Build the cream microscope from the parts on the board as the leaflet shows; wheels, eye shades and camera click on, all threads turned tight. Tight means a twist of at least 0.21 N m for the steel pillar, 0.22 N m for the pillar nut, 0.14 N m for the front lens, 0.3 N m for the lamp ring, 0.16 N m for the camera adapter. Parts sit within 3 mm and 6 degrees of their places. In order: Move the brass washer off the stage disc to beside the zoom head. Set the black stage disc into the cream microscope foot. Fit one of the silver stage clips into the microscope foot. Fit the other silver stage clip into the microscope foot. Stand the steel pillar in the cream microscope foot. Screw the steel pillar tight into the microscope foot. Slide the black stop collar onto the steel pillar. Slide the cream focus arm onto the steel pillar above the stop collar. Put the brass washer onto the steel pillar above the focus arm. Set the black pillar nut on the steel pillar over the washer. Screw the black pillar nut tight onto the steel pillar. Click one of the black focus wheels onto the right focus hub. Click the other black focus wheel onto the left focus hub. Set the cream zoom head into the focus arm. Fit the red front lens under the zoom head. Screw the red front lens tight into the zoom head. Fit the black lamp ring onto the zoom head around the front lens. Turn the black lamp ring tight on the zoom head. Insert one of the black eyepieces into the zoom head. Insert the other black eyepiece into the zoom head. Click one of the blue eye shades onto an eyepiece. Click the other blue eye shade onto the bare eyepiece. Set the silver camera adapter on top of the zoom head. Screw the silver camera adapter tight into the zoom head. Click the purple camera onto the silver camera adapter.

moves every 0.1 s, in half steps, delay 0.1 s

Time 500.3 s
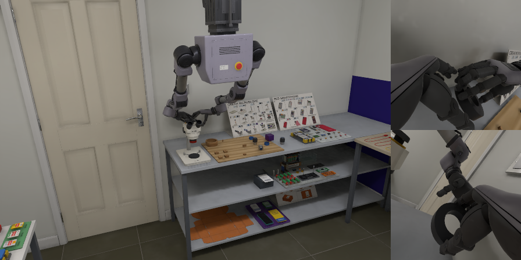C519 R495676798444583495417444500086t515499625i525601626m505599625r485596622l462595607e565609739 L483671798583556500502497400096t515512623i526395624m505394625r484393621l461400605e468608707

L532520502502502500500
L530518502502502500500
L529518500
L522514500502500498500
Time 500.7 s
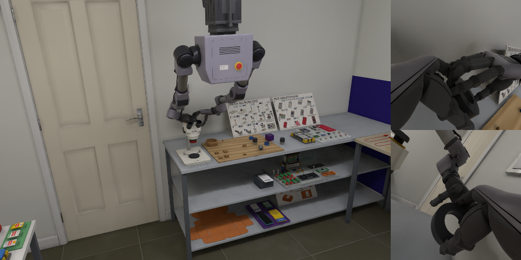C519 R495676798444583495417444500086t515499625i525601626m505599625r485596622l462595607e566609739 L490676799583556500501499400096t515512623i526395624m505394625r484393621l461400605e470606710

L514508501
hold
hold
Ri500495501m499492501r500504499l500499500
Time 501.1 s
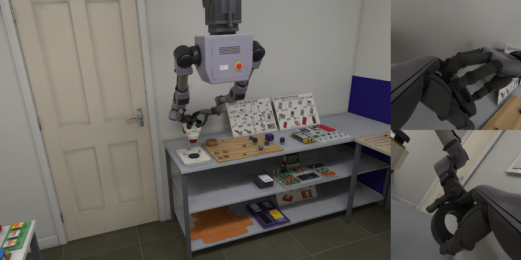C519 R495676798444583495417444500086t515499625i525601626m505599625r485594622l462595607e566609739 L492677799584555501502500400096t515512623i526394624m505394625r484393621l461400605e470606711

Lt500494502m500501500r500503500l501503501
Lt500491501m500505500r501506500l501505503
Ll501505502
Lt501500500m500505500r501506500l501505502
Lm500505500r501506500l500501501
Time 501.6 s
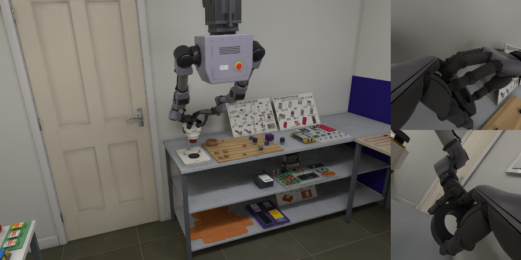C519 R495676798444583495417444500086t515499625i525600626m505599626r485593622l462594607e566609739 L492677799584555501501500400094t515506624i526394624m505398625r484399621l462406607e471606711

Lm500505500r501506500l501503501
Rt502518501i500496501m499494500 Lm500505500r501506500l501503501
Lt500499500m500505500r501506500l501505501
Lm500505500r501506500l501504500
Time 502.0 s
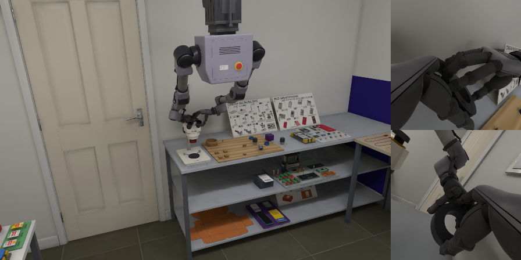C519 R495676798444583495417444500086t515499625i525600626m505598626r485594622l462595607e566609739 L492677799584555501501500400095t515509624i526394624m505404625r485407621l463413610e471606711

Lt500494501i500502501m500501500r500497500l498492497
Lt500487503i500506502m500501500
Lt500481503i499509503m500503500
Lt500481503m500505500
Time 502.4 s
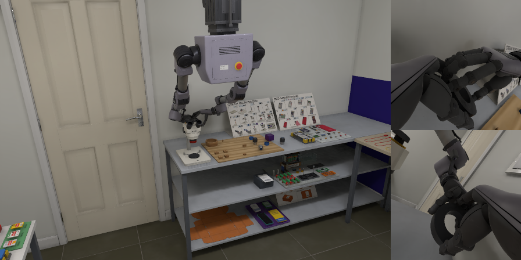C519 R495676798444583495417444500086t515499625i525600626m505599626r485594622l462595607e566609739 L492677799584555501501500400091t515506625i526397625m505404625r485406621l463410609e470606711

Li500507502m500508500l499498499
hold
Lt501483502
hold
Rt503513501i500498501m499495500r499503500 Li500505501
Rt501504500i500499500m500498500r500501500
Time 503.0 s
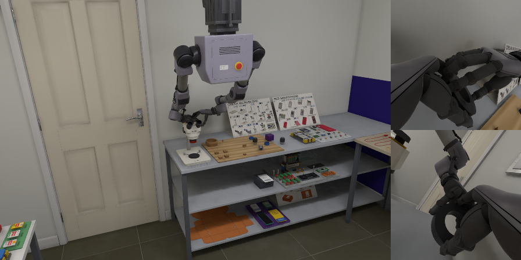C519 R495676798444583495417444499086t515499625i525600626m505599626r485594622l462594607e566609739 L492677799584555501501500400088t515505625i526398626m505404625r485405621l463410609e470605711

Rt500499500i500501500m500501500
Rl500501500
Rt500499500m500501500r500502500
Ri500501500m500501500r500503500
Rt500498500m500503500r499506500l499503499
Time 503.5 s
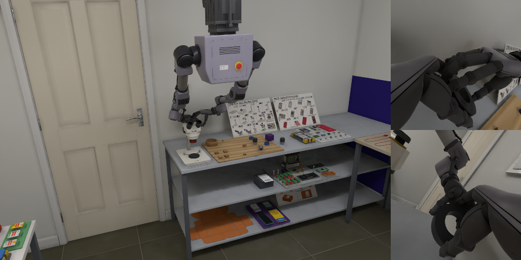C519 R495676798444582495417444499090t514496624i525601626m505600626r485593622l462595607e566609739 L492677799584555501501499400089t514505625i526398626m505404625r485405621l463410609e470605711

Rt500493499i500502500m500505500r499512499l499504498
Rt501491498i500503499m500505500r498517499
Rt501494499r498517498l499504498 Lt503482502
Rr499516497l499505497
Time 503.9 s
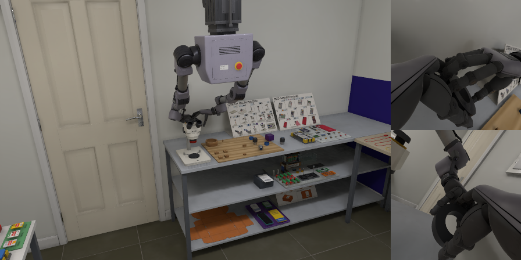C519 R495676798444583495417444499096t515489623i526604625m505605626r484600623l461598605e566609739 L492677799584555501501500400088t514505625i526398626m505404625r485405621l463409608e470605711

Rr499514496
Ri500501499m500501499r499513495
Ri500501500
Rr499512495
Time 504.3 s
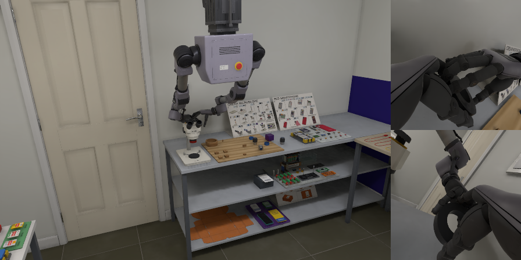C519 R495676797444583495417444499096t515488623i526605624m505606625r484605623l461600604e566609738 L491676799584555501501500400088t516505625i526398626m505404625r485405621l463409608e470605711

Rr499512495
R497494504
R501488504r499512495 Lt500483502i500505501
R507478506
R517468507
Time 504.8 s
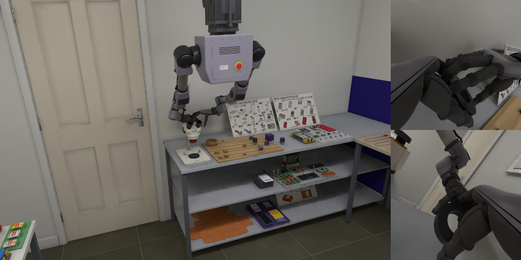C519 R496675797444583495417444499096t515488623i526606624m505606625r484607622l461600604e566610737 L492676800583555501501500400088t515505625i526398626m505404625r485405621l463409608e471605711

R523462509
R521466506 L501504496500500500500
R516480499r501494503
R508490500500500502500r501490504
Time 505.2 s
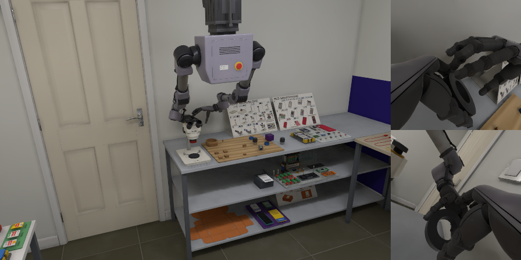C519 R500668798444583495417444499096t515488623i526606624m505606625r483617617l461600604e570613733 L492677799583555500501500400088t514505625i526398626m505404625r485405621l463409608e471605711

hold
hold
Lt503483502i500504501m499507500
Rr500499500
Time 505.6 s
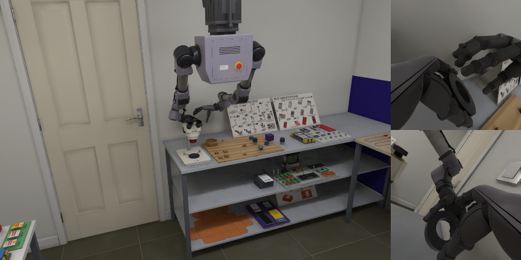C519 R500667798443582495418443499096t515487623i526606624m505606625r484607621l461600604e570613733 L492677799583555501501500400088t514505625i526398626m505404625r485405621l463408608e471605711

B500501506
B501502519
B501503535
B501504549
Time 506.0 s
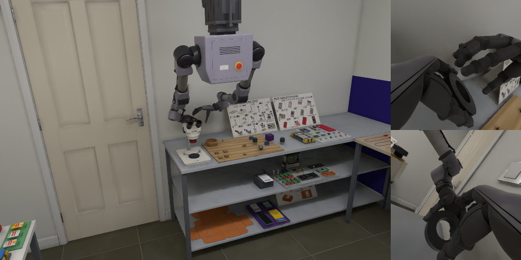C519 R495668797444582493418443496096t515488623i526606624m505606625r484606621l461600604e566613734 L487677797583555504505500400088t516505625i526398626m505404625r485405621l463408608e468606707

B501504560
Lt500483502i501503501m499507500 B501504567
B501505569
B501505568
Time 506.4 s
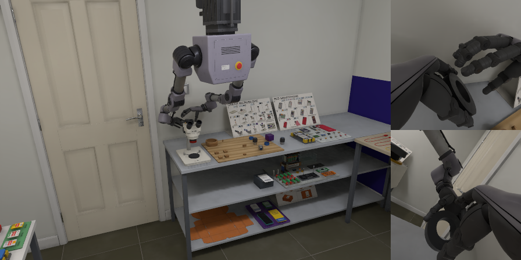C519 R470667787446582483420443481096t515488623i526606624m505606625r484606621l461600604e550613739 L461677785581555519523500403088t515504625i526398626m505404625r485405621l462408608e459606693

B501505563
Li501504501m499509500 B501504555
B501503544
B500502530
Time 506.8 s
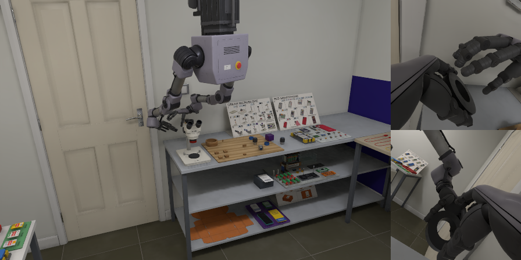C519 R447668772450582473425443466096t515488623i526606624m505606625r484606621l461600604e536613740 L439677769576555534541500409087t515503625i526398626m505403625r485405621l462408608e455606679

B500501515
hold
hold
hold
